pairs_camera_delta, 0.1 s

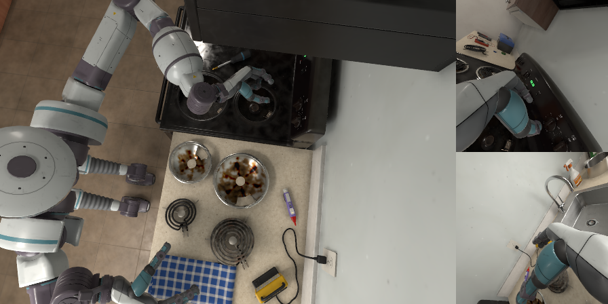R -131 318 718, 77 -50 40, 50 86 10, 119, tips 21 -14 152, 30 130 154, 6 130 155. L 140 -223 964, 87 28 40, -22 96 -20, 32, tips 21 -22 153, 22 -94 155, 8 -54 93. Camera 1139, 0 -20 -98

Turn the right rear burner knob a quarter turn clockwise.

R: position x=+0 y=+0 z=+0 rotation rx=+0.0 ry=+0.0 rz=-0.2 | L: position x=+34 y=+17 z=+24 rotation rx=+0.5 ry=-1.6 rz=-2.7 thumb thumb_x=+0 thumb_y=+0 thumb_z=+0 index index_x=+0 index_y=+0 index_z=+0 middle middle_x=+0 middle_y=+0 middle_z=+1
